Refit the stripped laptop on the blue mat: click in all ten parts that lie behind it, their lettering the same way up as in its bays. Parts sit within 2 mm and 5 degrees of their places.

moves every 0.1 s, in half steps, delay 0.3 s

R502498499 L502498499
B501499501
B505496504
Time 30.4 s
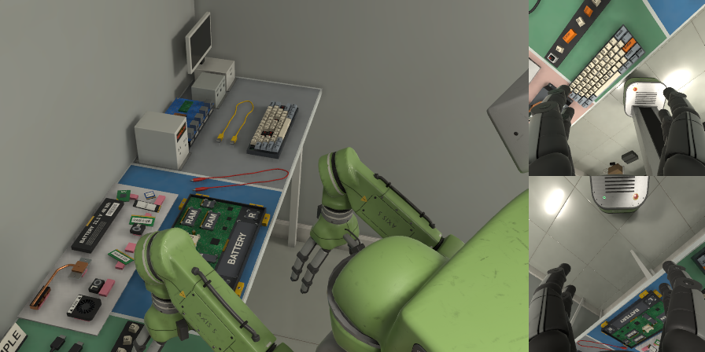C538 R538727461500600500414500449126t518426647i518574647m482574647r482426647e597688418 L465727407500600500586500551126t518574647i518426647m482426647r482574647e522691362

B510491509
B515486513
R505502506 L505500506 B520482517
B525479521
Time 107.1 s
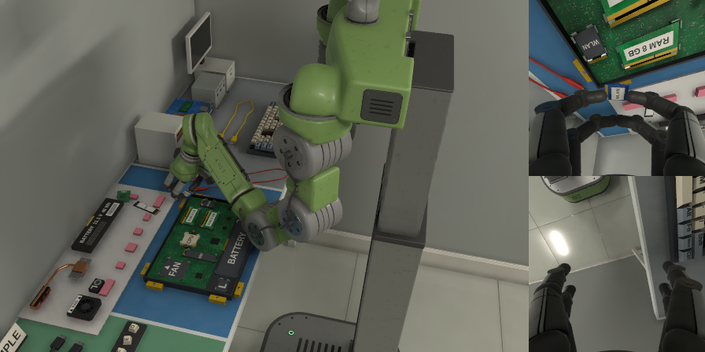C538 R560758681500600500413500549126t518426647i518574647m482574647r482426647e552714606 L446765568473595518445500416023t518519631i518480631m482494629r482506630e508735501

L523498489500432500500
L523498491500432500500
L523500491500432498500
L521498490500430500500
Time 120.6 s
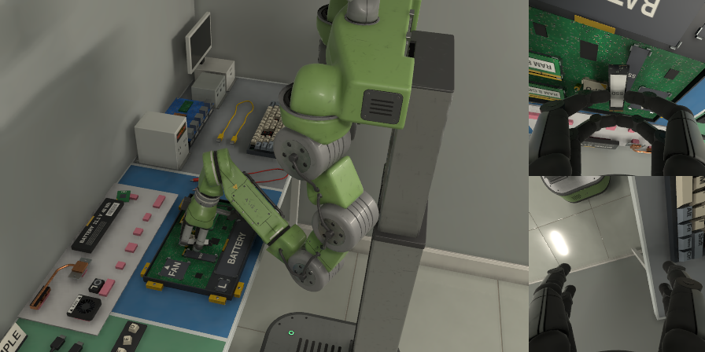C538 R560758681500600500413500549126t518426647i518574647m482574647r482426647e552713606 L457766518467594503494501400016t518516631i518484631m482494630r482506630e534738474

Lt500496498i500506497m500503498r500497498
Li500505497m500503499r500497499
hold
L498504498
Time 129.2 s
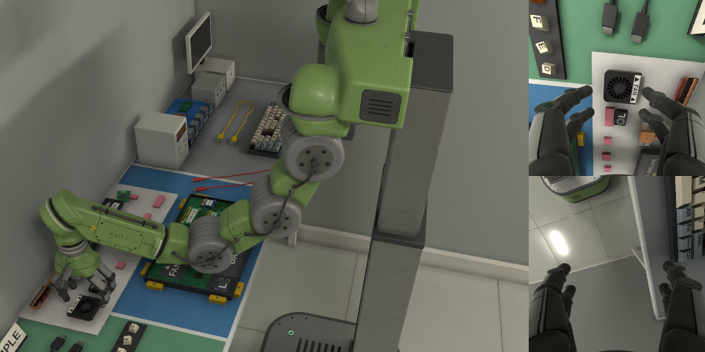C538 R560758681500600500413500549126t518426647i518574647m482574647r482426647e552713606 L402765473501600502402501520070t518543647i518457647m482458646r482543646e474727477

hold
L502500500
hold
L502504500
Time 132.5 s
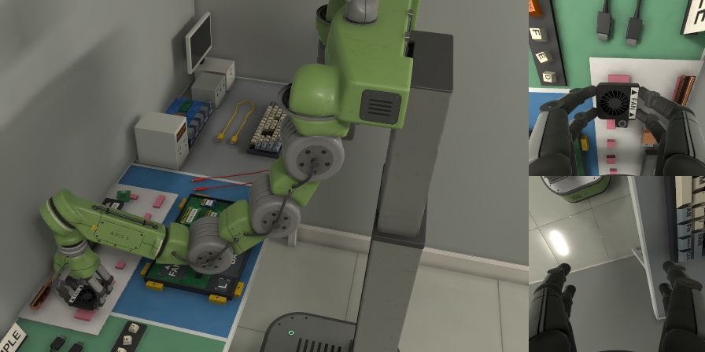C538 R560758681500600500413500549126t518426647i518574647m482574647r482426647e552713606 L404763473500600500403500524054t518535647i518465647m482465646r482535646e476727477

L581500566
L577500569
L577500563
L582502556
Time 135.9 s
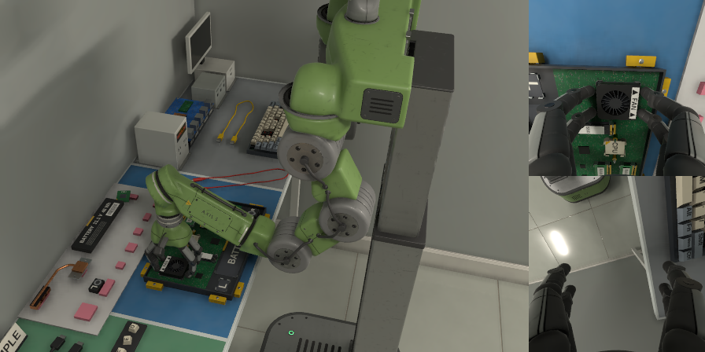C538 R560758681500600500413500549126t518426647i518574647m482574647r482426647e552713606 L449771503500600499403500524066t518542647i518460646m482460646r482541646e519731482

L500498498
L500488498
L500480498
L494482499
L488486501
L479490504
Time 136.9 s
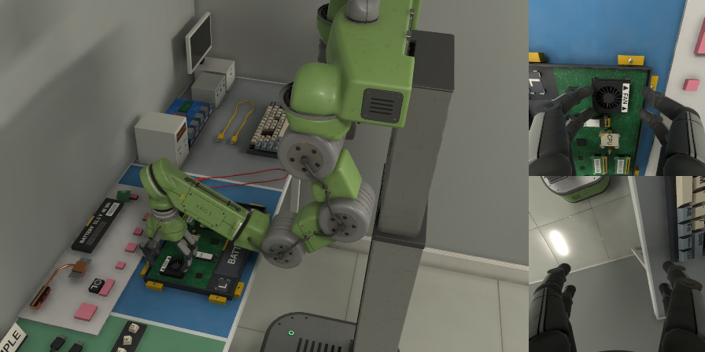C538 R560758681500600500413500549126t518426647i518574647m482574647r482426647e552713606 L445767504500600500403500524068t518542647i518458646m482458646r482542646e516729483

L486506502
L494512499
L500522498500502500500
L502534496
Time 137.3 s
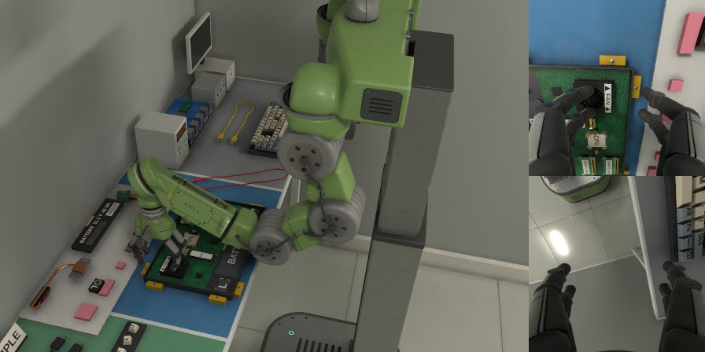C538 R560758681500600500413500549126t518426647i518574647m482574647r482426647e552713606 L439768506501600499403501524068t518542647i518458646m482458646r482542646e509728485

L504544496i500501501m500501501
L504544496m500501502
L504540496i500502503
L504524496m500502504
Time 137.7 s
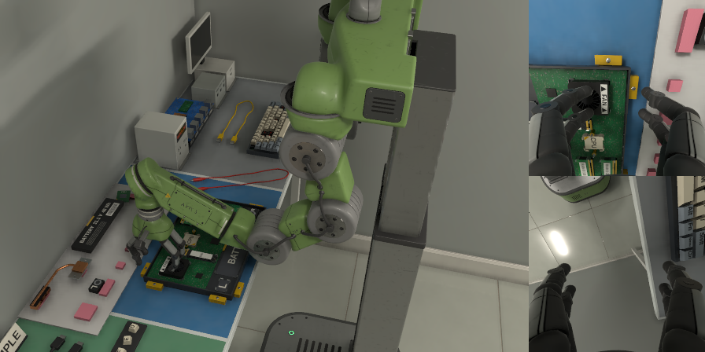C538 R561758681500600500413500549126t518426647i518574647m482574647r482426647e552713606 L438769506501600499403501525070t518542647i518456645m482457644r482542646e508729486

L504506496i500503504
L504496496m500501504
L504490496
L504490496
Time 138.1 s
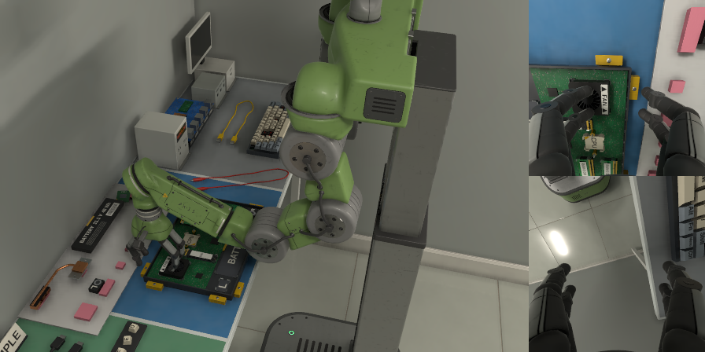C538 R560758681500600500413500549126t518426647i518574647m482574647r482426647e552713606 L438769506504600499403504525069t518542647i518457646m482458645r482542646e506728486

Li500500499m500500499
Li500499499
hold
L498496500t500497500i500502499m500502499r500497500
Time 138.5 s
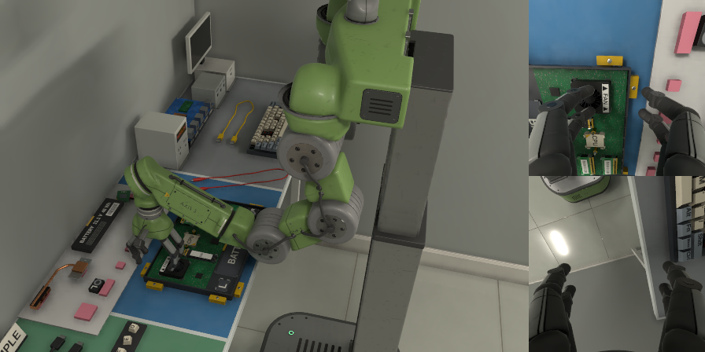C538 R560758681500600500413500549126t518426647i518574647m482574647r482426647e552713606 L439767506501600499403501525067t518542647i518459648m482458649r482542646e508728485

L487486511i500505499m500504499r500495500
L473476525t500492499i500512498m500511498r500488499
L455478539t500498500i500502500m500502500r500498500
L440488552502498500500i500497500m500498500r500502500
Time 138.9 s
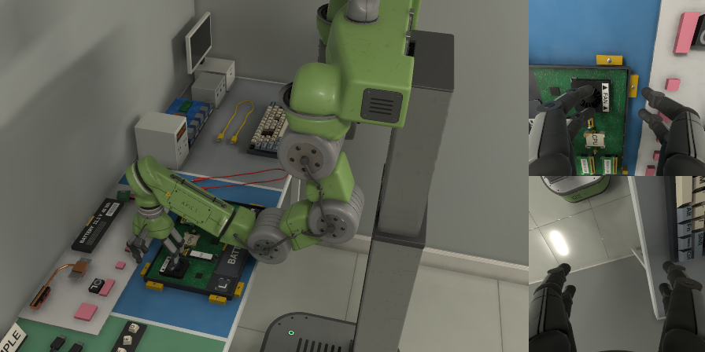C538 R560758681500600500413500549126t518426647i518574647m482574647r482426647e552713606 L438767506501600499403501525066t518541647i518460647m482460647r482541646e508728485

L431494561
L428494564
L426494564t500501500
L428494564
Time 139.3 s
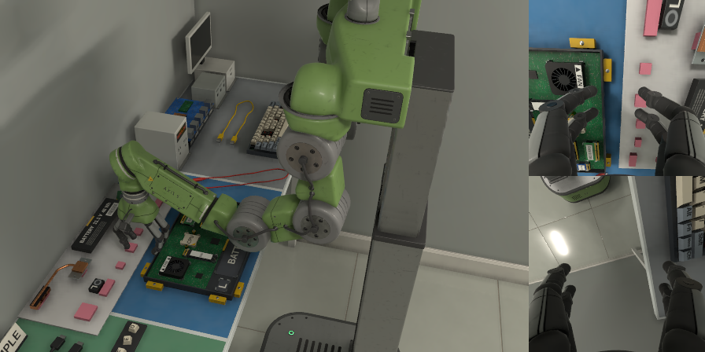C538 R560758681500600500413500549126t518426647i518574647m482574647r482426647e552713606 L427763516501600500403501524059t518538647i518463646m482463647r482537646e497724490

L433494559502500504500
L442494550
L455496539
L466498530
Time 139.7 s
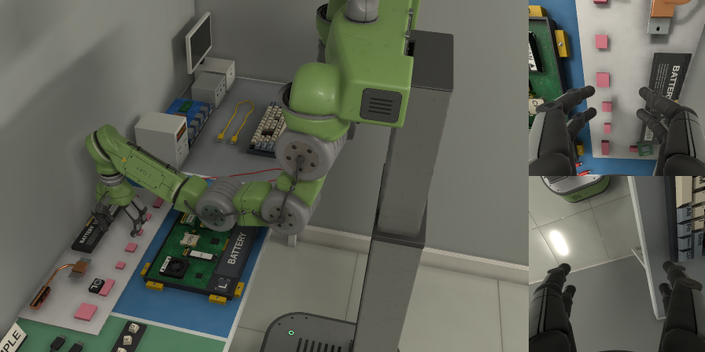C538 R560758681500600500413500549126t518426647i518574647m482574647r482426647e552713606 L411762531502600500403502524062t518539647i518461646m482461646r482539646e480718500

L482498514
L496498502
hold
hold
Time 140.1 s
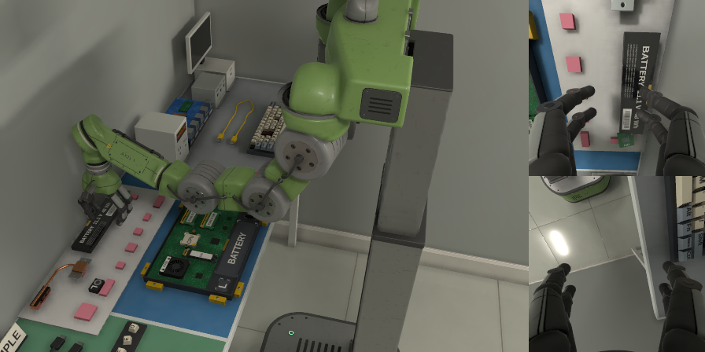C538 R560758681500600500413500549126t518426647i518574647m482574647r482426647e552713606 L401762539501600500403501524062t518539647i518461646m482461646r482539646e470711506

hold
L500508498t500501500m500499500r500501500
L500518498
L502520498
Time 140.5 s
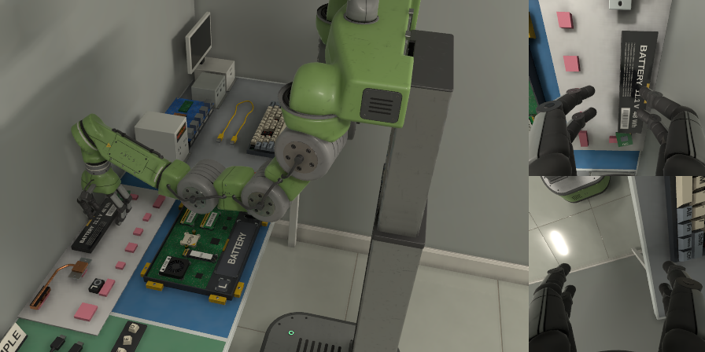C538 R560758681500600500413500549126t518426647i518574647m482574647r482426647e552713606 L401762539500600500403500524062t518539647i518461646m482461646r482539646e470711506

L502520496
L502518496
L502516498
L502514498
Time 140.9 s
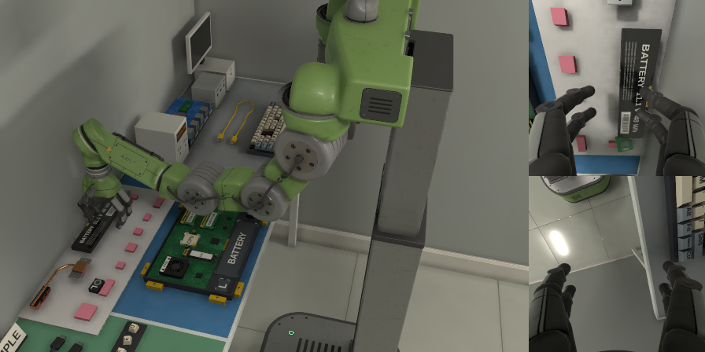C538 R560758681500600500413500549126t518426647i518574647m482574647r482426647e552713606 L401765539500600500403500524063t518540647i518461646m482461646r482539646e470712506

L502512498
L509512495500500498500
L515510494r500502501
L519510494
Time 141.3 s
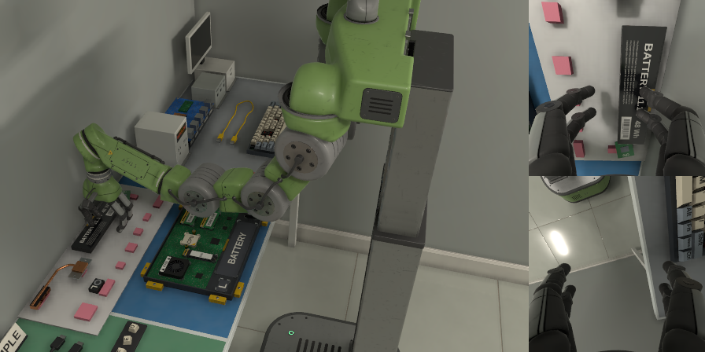C538 R560758681500600500413500549126t518426647i518574647m482574647r482426647e552713606 L401768539499600500403499524063t518539647i518461646m482460646r482539646e470713506

L523510493
L527510491r500496501
L527510491t500498500i500501500m500502500r500496501
L525510491t500493499i500509499m500510499r500488500
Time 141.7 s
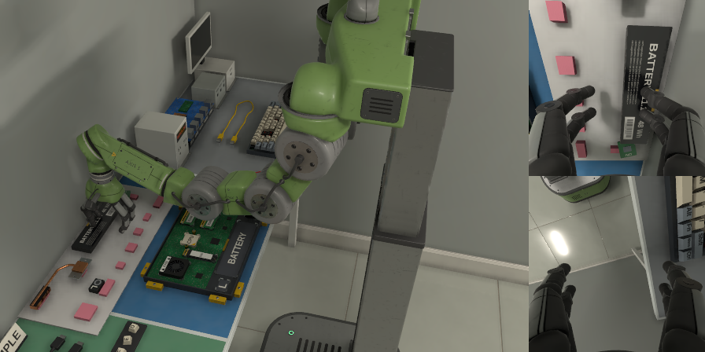C538 R560758681500600500413500549126t518426647i518574647m482574647r482426647e552713606 L403768539499600501403498524064t518541647i518461646m482460646r482545646e472715505

L523510493t500487498i500517497m500518497r500479498
L517504494t500485498i500519497m500519497r500474498
L509500495t500494499i500508499m500507499r500479498
L500488498t500511501i500485502m500485502r500507501
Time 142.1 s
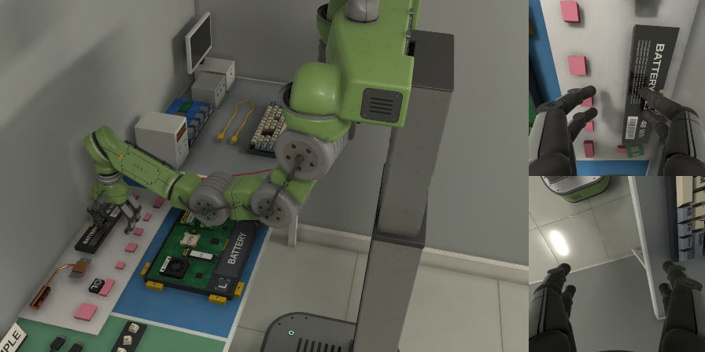C538 R560758681500600500413500549126t518426647i518574647m482574647r482426647e552713606 L407768538498600501403498524056t518537646i518465646m482465646r482548646e476718504

L500482498500500500500t500513502i500482503
L492480501503500508500
L481482504504500519500
L475492503505500525500
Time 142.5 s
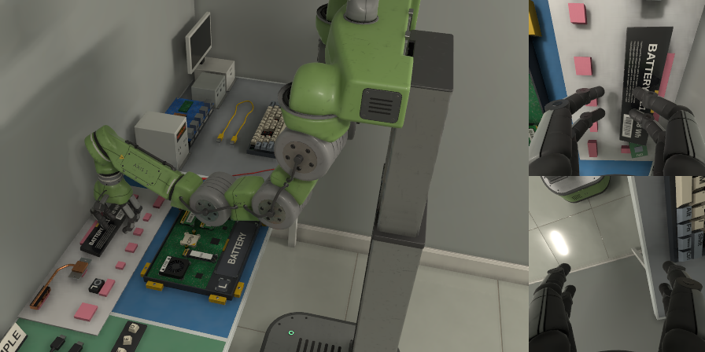C538 R560758681500600500413500549126t518426647i518574647m482574647r482426647e552713606 L408768537500600501403500524048t518534646i518470645m482470646r482531646e477718504

L473502505507500525500
L484502502504500517500
L496500500
hold
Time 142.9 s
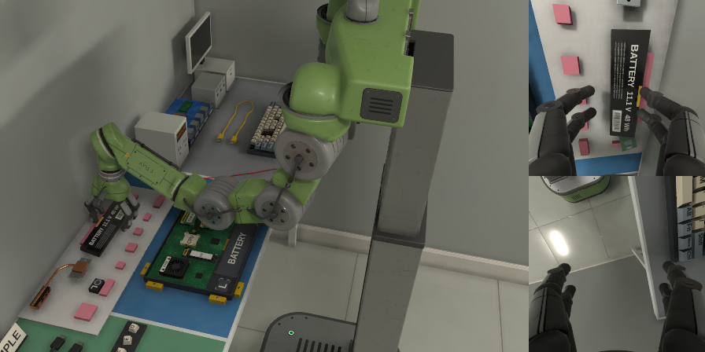C538 R560758681500600500413500549126t518426647i518574647m482574647r482426647e552713606 L404765539486599504404486524063t518540647i518460647m482461646r482540646e479720503

hold
L498508498500500502500
L496516498500502504500
L496518500500502504500
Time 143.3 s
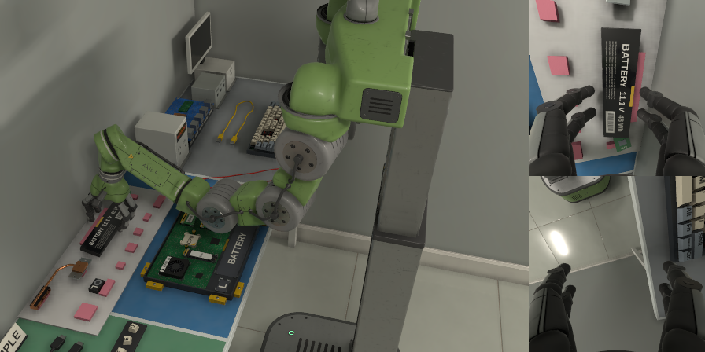C538 R560758681500600500413500549126t518426647i518574647m482574647r482426647e552713606 L402765539481598505405481524063t518540647i518460647m482461646r482540646e481722502

L496518500
L496516500
L498514498
L500506498
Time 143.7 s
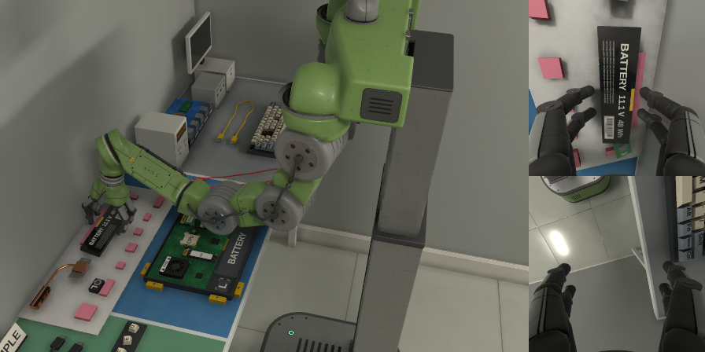C538 R560758681500600500413500549126t518426647i518574647m482574647r482426647e552713606 L401769539479598505405479525063t518540647i518460647m482461646r482540646e481723502

hold
hold
L502502500t500495500i500505500m500505500r500495500
hold
L502502500500500500500t500495500r500495500
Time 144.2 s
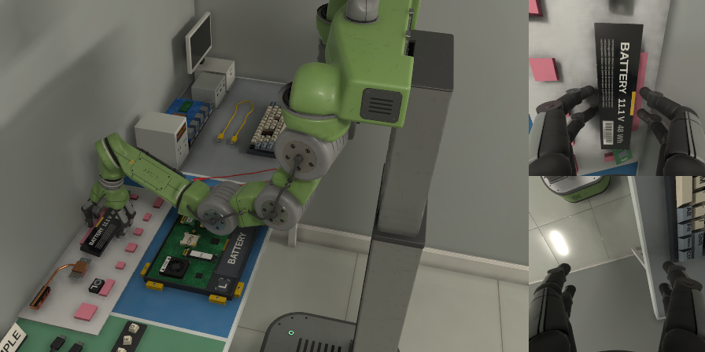C538 R560758681500600500413500549126t518426647i518574647m482574647r482426647e552713606 L400771540479598504405479525063t518540647i518460647m482460646r482540646e481723502

Lt500495500i500505500m500505500r500495500
Lt500495500i500505500m500505500r500495500
Lt500500499i500505500r500495500
Lt500499499i500501500m500501500r500499500
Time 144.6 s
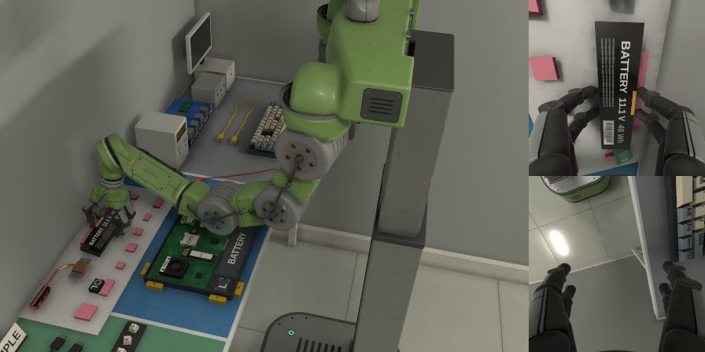C538 R560758681500600500413500549126t518426647i518574647m482574647r482426647e552713606 L400771540480598504405479525056t518535647i518463646m482465646r482535646e481723503

Lt500490498i500513498m500514498r500487498
Lt500480495i500525493m500526493r500475493
Lt500475492i500534488m500535488r500466487
Lr500467488
L500496498t500477493
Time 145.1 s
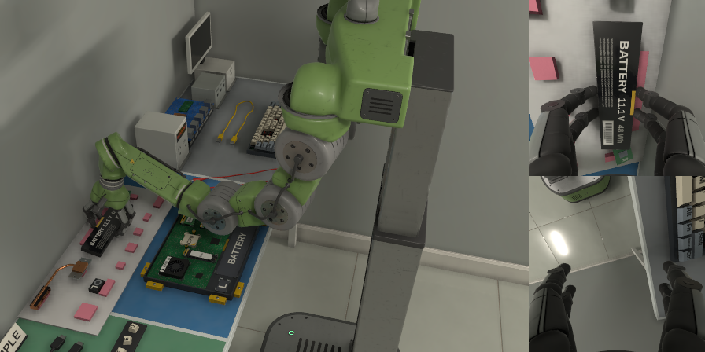C538 R560758681500600500413500549126t518426647i518574647m482574647r482426647e552713606 L400771540480598504405479525049t518532646i518466647m482467646r482532647e481723503

L502484498
L504468496
L513452495500500500500
L527444493500500498500
L552456488498500496500
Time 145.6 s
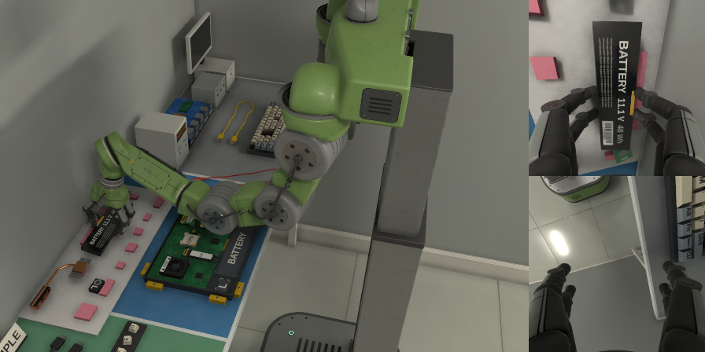C538 R560758681500600500413500549126t518426647i518574647m482574647r482426647e552713606 L400770540480598504405479525048t518531646i518467646m482467646r482531646e481723503

L578478483497500492500
L593492480497500490500
L597496481497500490500
L597498481497500488500
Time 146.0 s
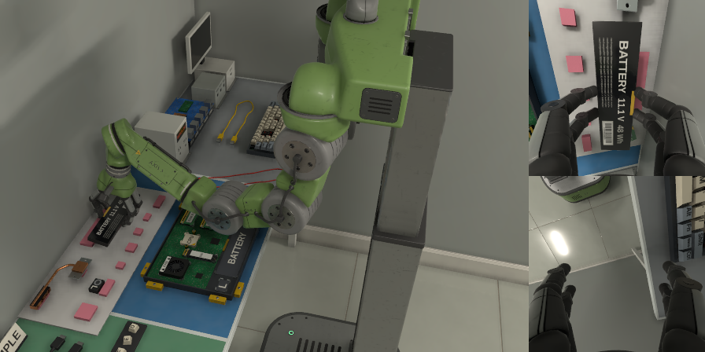C538 R560758681500600500413500549126t518426647i518574647m482574647r482426647e552713606 L409761538481598504405481525048t518531646i518467646m482467646r482531646e484722502

L599500481497500488500
L599500479497500488500
L599500479499500488500
L599500481499500488500
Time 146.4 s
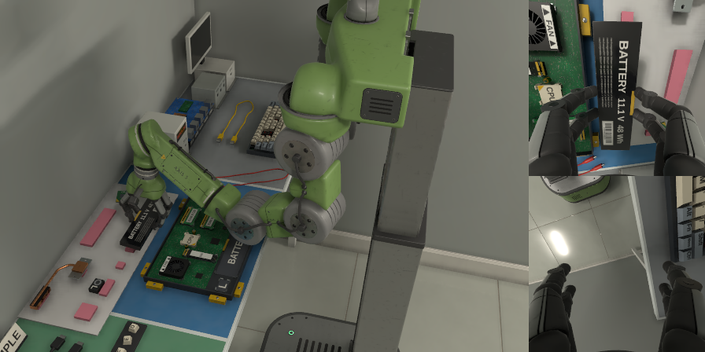C538 R560758681500600500413500549126t518426647i518574647m482574647r482426647e552713606 L430760534489599502404488525048t518531646i518467646m482467646r482531646e497725497

L599500479497500490500
L599500479497498490500
L599500481497498488500
L597500481497500488500
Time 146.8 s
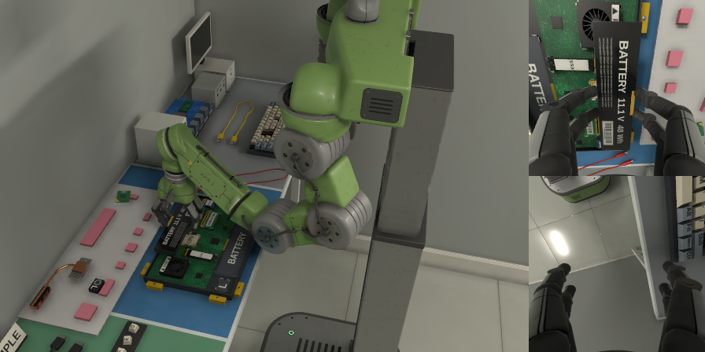C538 R560758681500600500413500549126t518426647i518574647m482574647r482426647e552713606 L452760530496600501403496525048t518531646i518467646m482467646r482531646e512724489

L595502481497500488500
Re500502500 L587510482497500490500e547472455
L572520484499500490500
L546530489
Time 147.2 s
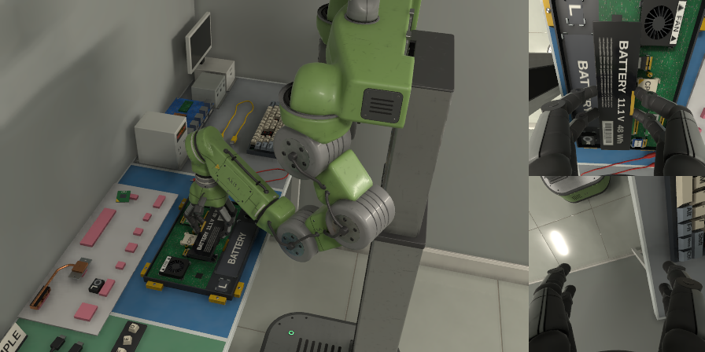C538 R560758681500600500413500549126t518426647i518574647m482574647r482426647e552713606 L473760526503600499403503524048t518531646i518467646m482467646r482531646e526721480

L521536494498500496500
L506522497
hold
L500498498
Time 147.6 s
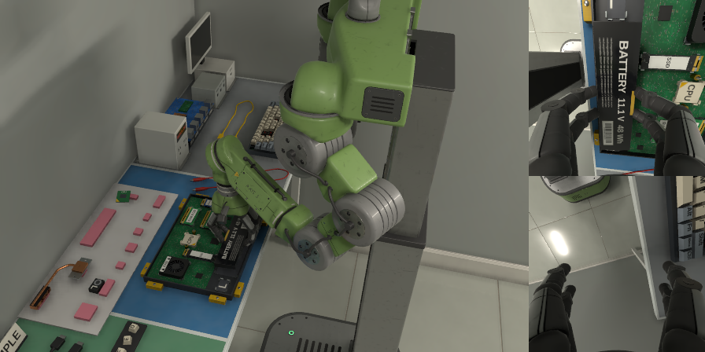C538 R560758681500600500413500549126t518426647i518574647m482574647r482426647e552713606 L486766524508600498403508524048t518531646i518467646m482467646r482531646e534718472

hold
L502500498
L500504498500502500500
L500510498500504500500
L500512498
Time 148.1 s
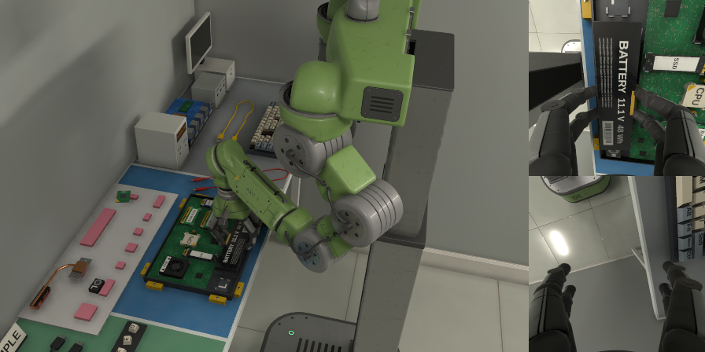C538 R560758681500600500413500549126t518426647i518574647m482574647r482426647e552713606 L486768524509600498403509524048t518531646i518467646m482467646r482531646e534720471

L500510500
hold
hold
L500502496498500498500
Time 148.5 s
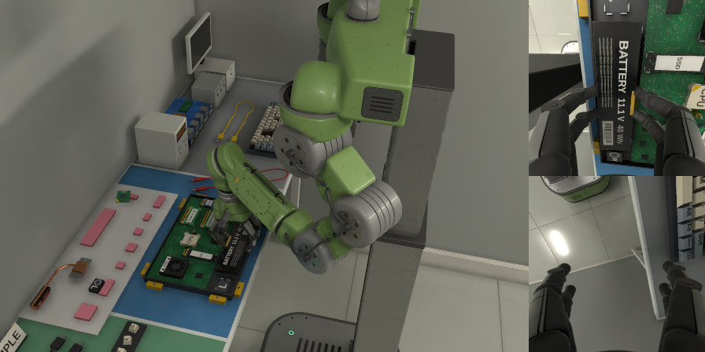C538 R560758681500600500413500549126t518426647i518574647m482574647r482426647e552713606 L486770524509600497404509526048t518531646i518467646m482467646r482531646e534721471

L498504496496500496500
L498504498496500496500
hold
hold
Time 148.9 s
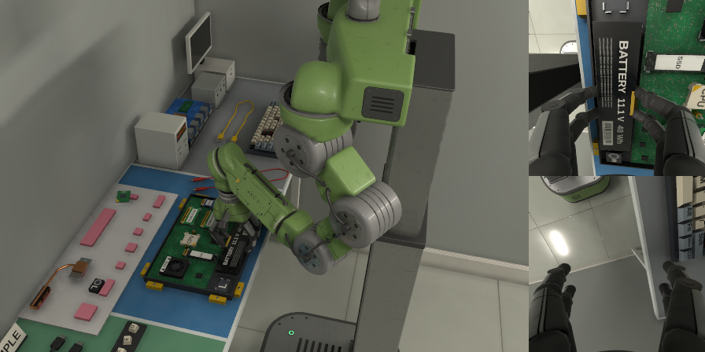C538 R560758681500600500413500549126t518426647i518574647m482574647r482426647e552713606 L486770524508600497404509526048t518530646i518467646m482467646r482531646e534721471

L500504496t500483496i500526493m500527492r500476493
Lt500494499i500509499m500509499r500491499
Lt500501500i500499500m500499500r500501500
Lt500501500m500499500r500501500
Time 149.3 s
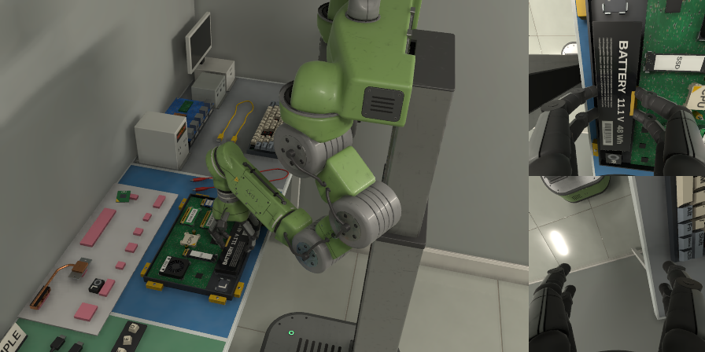C538 R560758681500600500413500549126t518426647i518574647m482574647r482426647e552713606 L486770524509600496404510526048t518530646i518467646m482467646r482531646e533721472

Lt500502500i500498500m500498500r500501500
Lt500502500i500498500m500497500r500501500
Lt500506500i500494500m500493500r500505500
Lt500507500i500492500m500491500r500507500
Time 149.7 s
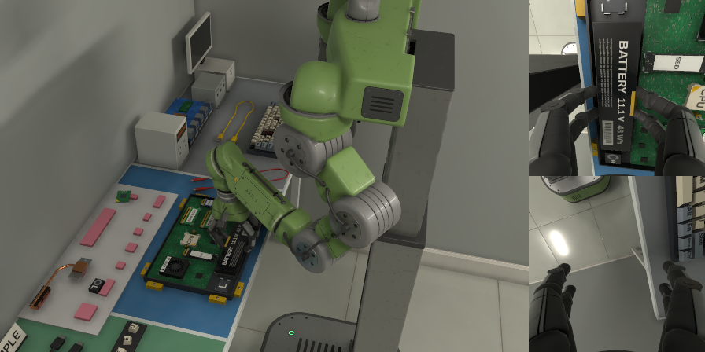C538 R560758681500600500413500549126t518426647i518574647m482574647r482426647e552713606 L486770524509599496404510526051t518532646i518465647m482466646r482533646e533721472

Li500490500m500490501r500508501
Li500497500m500489501r500508501
Li500501500m500498500
Lt500500501m500502500r500508501
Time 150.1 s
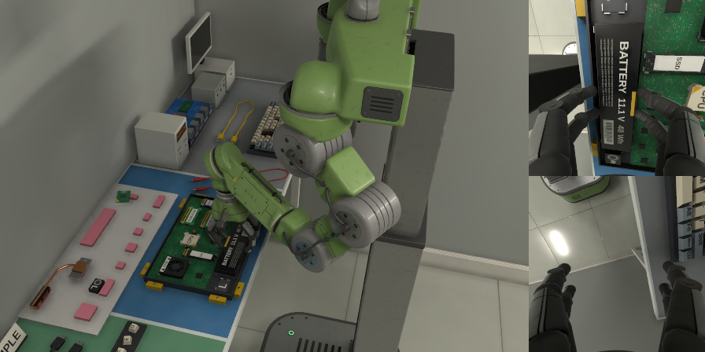C538 R560758681500600500413500549126t518426647i518574647m482574647r482426647e552713606 L486770524510599496404511526060t518538646i518462647m482465646r482536646e533721472

L500502498m500504500
L500494498r500508501
L498486498i500501500
L494482499500500500500r500501500
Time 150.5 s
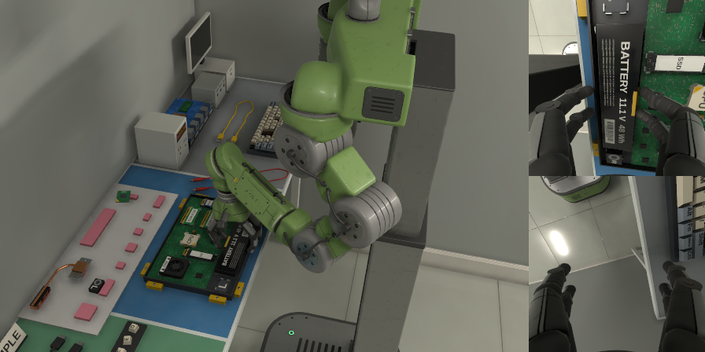C538 R560758681500600500413500549126t518426647i518574647m482574647r482426647e552713606 L486770524510599496404511526066t518541646i518459647m482458647r482538646e533721472

L490486501502500502500r500496500
L482494502502500504500r500495500
L475500503503498506500
L473502505505498509500
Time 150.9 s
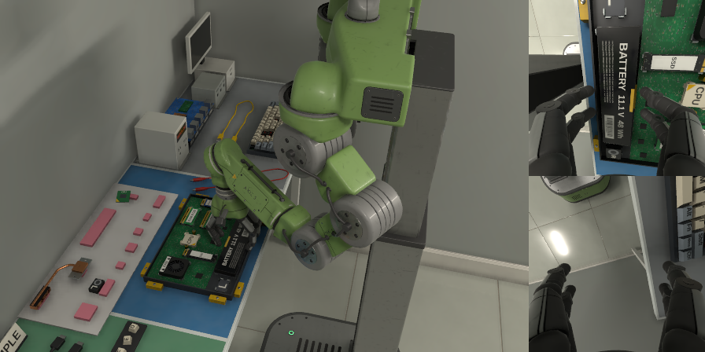C538 R560758681500600500413500549126t518426647i518574647m482574647r482426647e552713606 L485768524510599496404510526065t518540647i518460647m482460647r482545647e533719473

L473502505505500509500
L478504501503500506500
L486508500502500504500
L494516499
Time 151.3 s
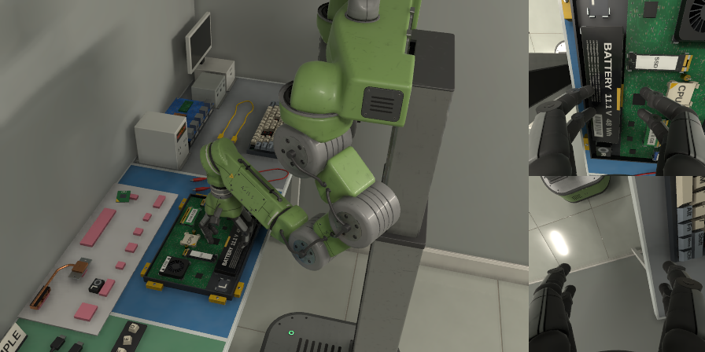C538 R560758681500600500413500549126t518426647i518574647m482574647r482426647e552713606 L480768525505600499403505525064t518540647i518460647m482460647r482541647e532721474

L500524500
L502538498
L502548496500498502500i500503501m500503501
L504548496m500504502
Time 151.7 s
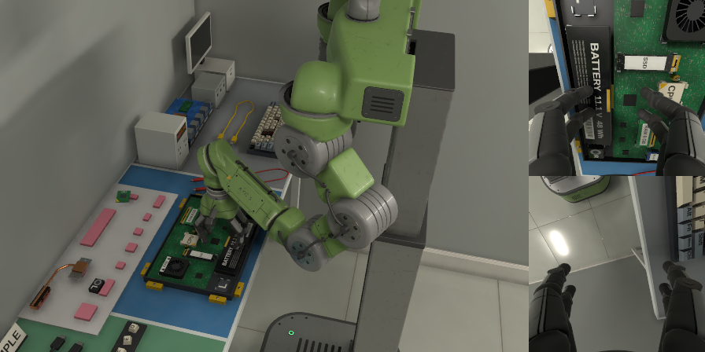C538 R560758681500600500413500549126t518426647i518574647m482574647r482426647e552713606 L477769526502600500403502526066t518540647i518458646m482457646r482540647e531723475

L504544496i500505504m500505503
L494502499500500500500t500501500i500504504r500501500
L496502500500500500500i500504505m500505504
Lm500502502
